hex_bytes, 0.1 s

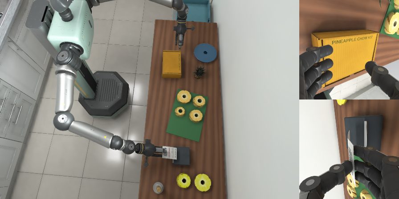R 73 1176 118, 85 52 -5, -52 85 2, 0, tips 0 -3 141, 23 13 147, 0 11 144, -23 13 146. L 207 1172 881, -1 82 -57, -7 -57 -82, 50, tips 0 35 145, 23 -33 147, 0 -33 147, -23 -34 147. Base. Camera 1333, -1 93 36, 100 1 0

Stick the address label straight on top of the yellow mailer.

7247EE7CF7E1800803FFF8008008008008008008008008008008008008008008008008008009BC800800800800800800800800800800800800800800800
